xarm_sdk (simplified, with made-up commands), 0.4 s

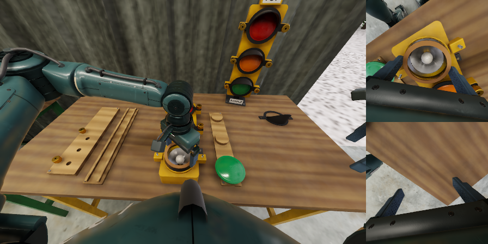R 320 -449 1023, -1 1 -100, 79 -61 -1, 110. L 338 26 949, 0 0 -100, 67 75 0, 103. Base. Head 3 44. Camera 111 4 1306, 72 4 -69, 5 -100 0
right.set_servo_cartesian([319.7, -448.8, 1022.5, -179.6, -0.1, 52.4])
right.set_gripper_position(848)
left.set_servo_cartesian([338.1, 26.5, 949.3, -179.9, -0.3, 138.2])
left.set_gripper_position(797)
base.move(0.0, 0.0, 0.0)
head.move(3.0, 43.9)

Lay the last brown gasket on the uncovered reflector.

right.set_servo_cartesian([319.7, -448.8, 1022.5, -179.6, -0.1, 52.3])
left.set_servo_cartesian([337.8, 26.9, 934.1, -179.9, -0.2, 138.2])
left.set_gripper_position(774)
